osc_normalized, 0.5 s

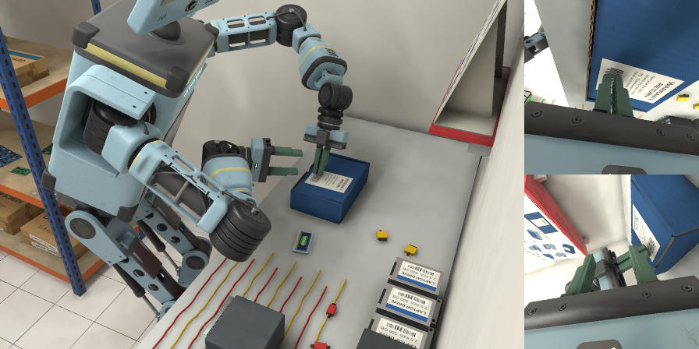R 422 -22 147, 96 24 -14, -16 5 -99, 50. L 484 49 80, -15 -39 -91, 94 -33 -1, 5. Base. Camera 477 -1034 806, -11 82 -57, 99 14 -1

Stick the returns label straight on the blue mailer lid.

[0.000, 0.000, 0.000, 0.000, 0.000, 0.000, 0.09, 0.279, 0.339, 0.530, 0.000, 0.004, 0.002, 0.09, 0.000, 0.000, 0.000]
